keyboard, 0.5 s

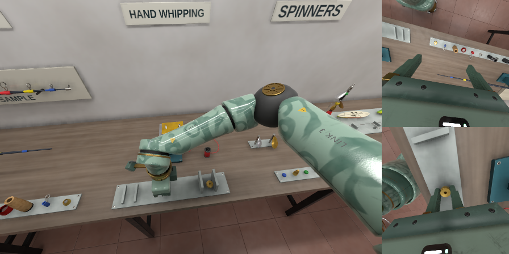R -87 503 203, 0 100 0, -13 0 99, 24. L -465 241 134, 0 100 0, -99 0 -14, 110. Base. Head -8 45. Camera 525, 0 71 71, 100 0 0

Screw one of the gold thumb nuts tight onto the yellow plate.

R> r65 w3 q5 x24
